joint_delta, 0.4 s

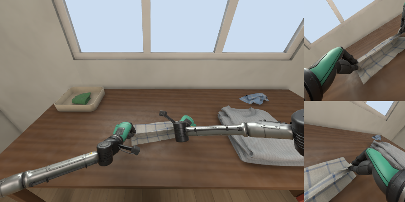R joints 85 33 -114 94 22 -75 138, 588 -154 854, 40 8 -91, 68 -69 24, 0, tips 15 41 126, 21 51 126, 3 47 125, -13 47 122, -28 49 109. L joints 45 48 -75 107 -18 -44 93, 541 98 856, 47 -21 -86, -87 8 -49, 0, tips 14 -41 125, 22 -51 126, 4 -52 126, -13 -47 122, -28 -49 109. Torso joints 297. Base. Head 0 32. Camera 122 0 1368, 81 0 -59, 0 -100 0

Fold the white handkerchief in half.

R492502476511475501533500t501518493i499490496m501496498r500501500l500501500 L459489504492432490539500t502482494i498511496m501505498r500501500l500499500 T499 B500500500
